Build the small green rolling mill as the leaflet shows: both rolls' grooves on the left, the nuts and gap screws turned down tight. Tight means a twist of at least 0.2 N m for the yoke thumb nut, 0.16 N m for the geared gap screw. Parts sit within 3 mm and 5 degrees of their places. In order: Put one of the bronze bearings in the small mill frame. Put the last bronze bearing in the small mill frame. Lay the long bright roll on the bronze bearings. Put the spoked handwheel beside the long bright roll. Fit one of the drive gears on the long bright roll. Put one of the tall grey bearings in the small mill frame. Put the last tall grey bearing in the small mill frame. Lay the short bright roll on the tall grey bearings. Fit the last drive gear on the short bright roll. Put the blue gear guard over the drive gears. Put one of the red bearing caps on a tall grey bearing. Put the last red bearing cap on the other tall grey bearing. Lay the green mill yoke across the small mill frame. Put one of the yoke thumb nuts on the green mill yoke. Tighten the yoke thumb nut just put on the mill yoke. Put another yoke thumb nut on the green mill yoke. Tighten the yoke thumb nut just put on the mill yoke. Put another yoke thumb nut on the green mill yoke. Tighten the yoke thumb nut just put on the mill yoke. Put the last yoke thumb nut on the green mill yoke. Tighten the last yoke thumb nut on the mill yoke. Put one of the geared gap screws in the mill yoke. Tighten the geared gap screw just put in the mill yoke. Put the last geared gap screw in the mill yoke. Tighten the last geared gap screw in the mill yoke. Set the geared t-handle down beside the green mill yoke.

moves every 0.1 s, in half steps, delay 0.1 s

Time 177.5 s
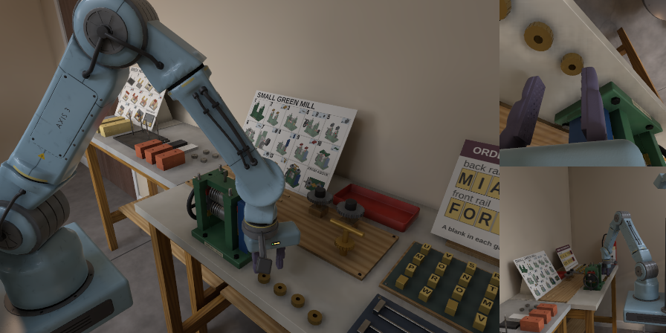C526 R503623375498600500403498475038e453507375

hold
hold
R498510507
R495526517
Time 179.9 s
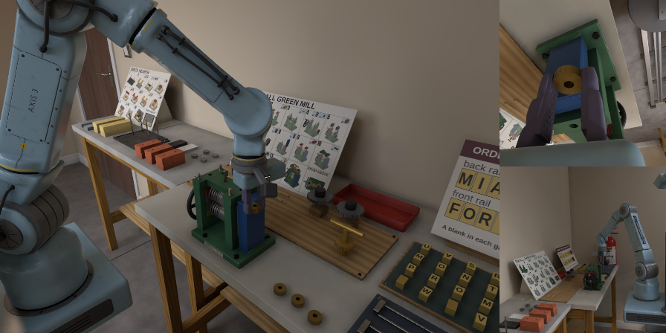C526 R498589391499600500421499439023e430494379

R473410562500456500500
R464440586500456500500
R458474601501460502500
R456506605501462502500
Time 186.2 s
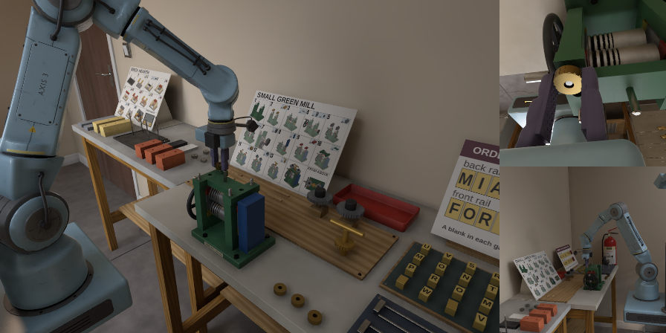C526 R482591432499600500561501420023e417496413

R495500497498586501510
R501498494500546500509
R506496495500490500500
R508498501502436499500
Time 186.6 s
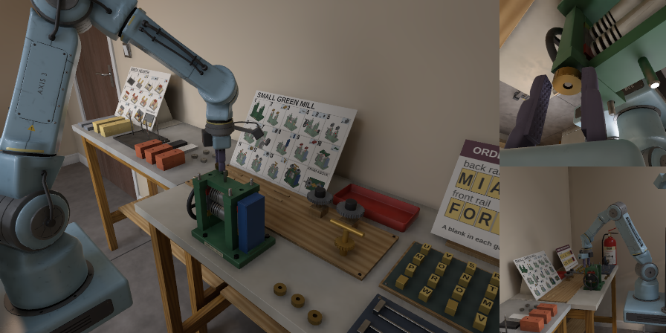C526 R482591431498600500531500405032e415496415

R511500507502404499500
R512500508502392499500
R509500511502392499500
R506500513502392499500
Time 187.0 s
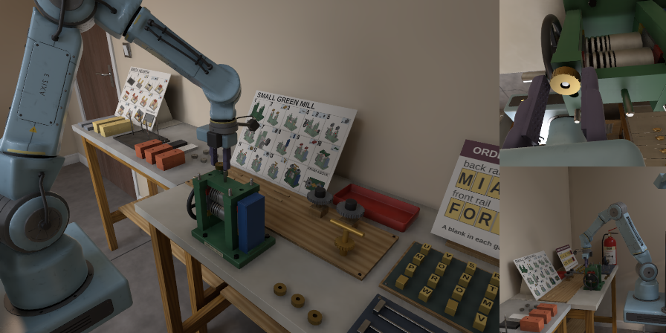C526 R484591433499600500589501455032e419496411

R503498513502392499500
R501498514502392499500
R498500514502392499500
R494502512500392500500
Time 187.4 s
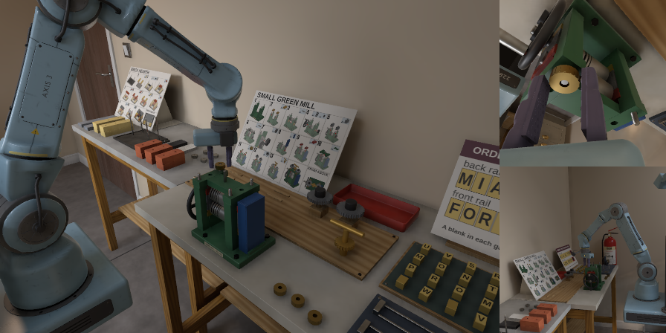C526 R484591436499600501594501535032e422495408

R492500512500392500500
R489500512502394499500
R486500508502392499500
R485500504502392499500
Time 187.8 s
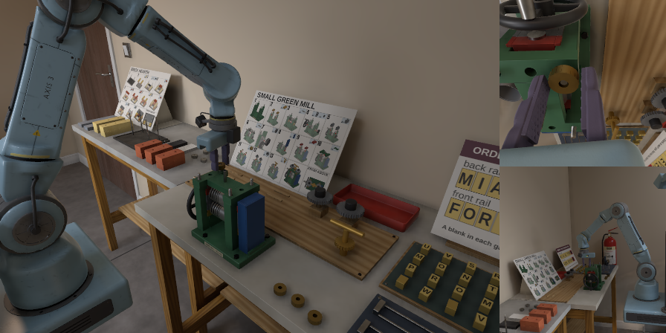C526 R482591438498600500537500593032e423495404

R486498501502392499500
R486498498502394499500
R486500496502394499500
R488500494502396499500
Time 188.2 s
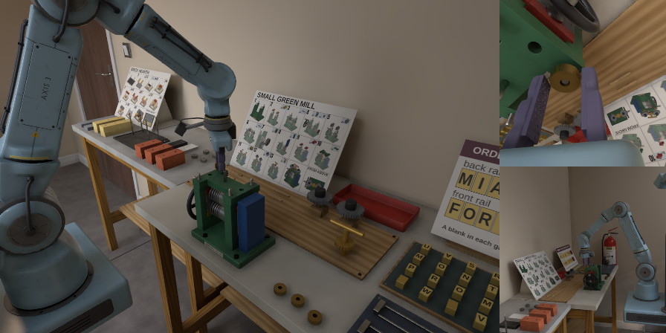C526 R479591438498600501457499590032e423494400

R491500492502398499500
R491500489502398499500
R493500488500398500500
R494500487499400498500
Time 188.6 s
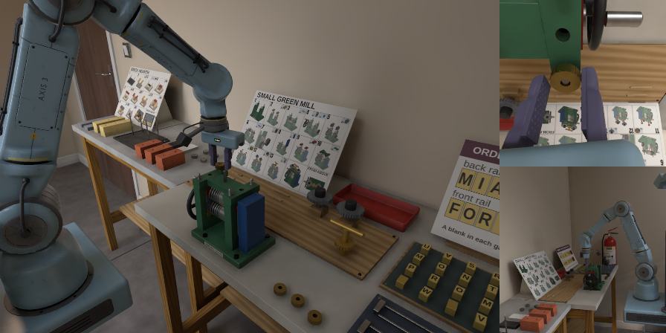C526 R477591436498600500406498534032e423493397

R499500486502402499500
R502500486502402499500
R504500486502400499500
R504500489500402500500
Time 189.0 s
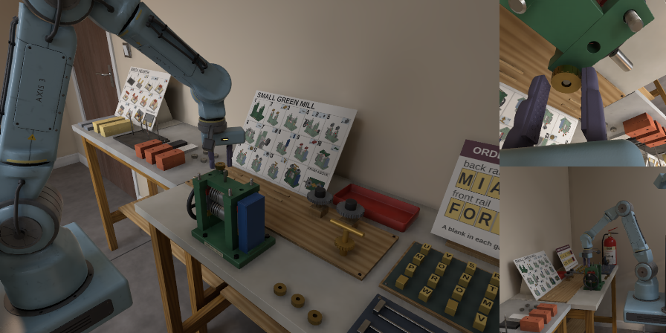C526 R477591433498600500408498460032e423493393

R507500489500400500500
R511500491503402500500
R512500493503400500500
R513500497502398499500
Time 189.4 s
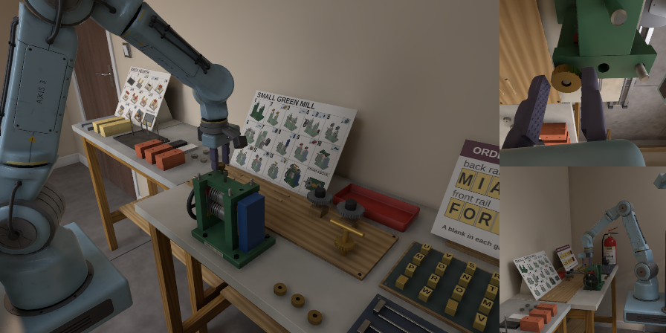C526 R479591431498600500461499408032e426493390

R512500503500402500486
R510500502500436500500
hold
R501502504
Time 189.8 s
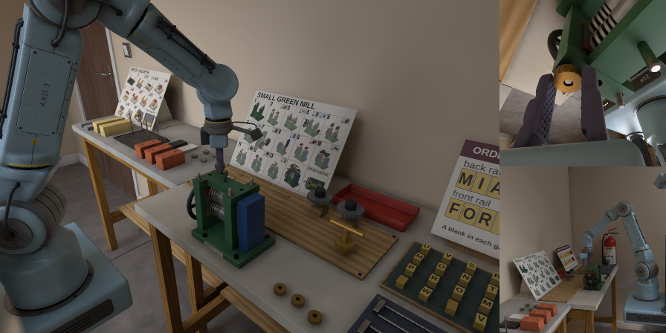C526 R481591431498600499508499400025e428494389

R500502503500500500500
hold
R501502502500502500490
R500502503500506500500
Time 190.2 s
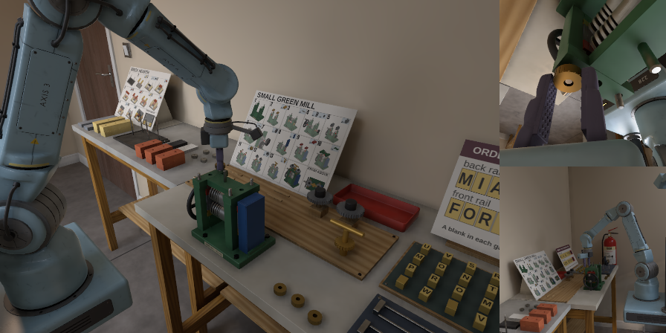C526 R481591431498600499509499400025e428494389

R497502503500542500500
R493502503500582500500
R492502506500602500500
R493500508500606500500
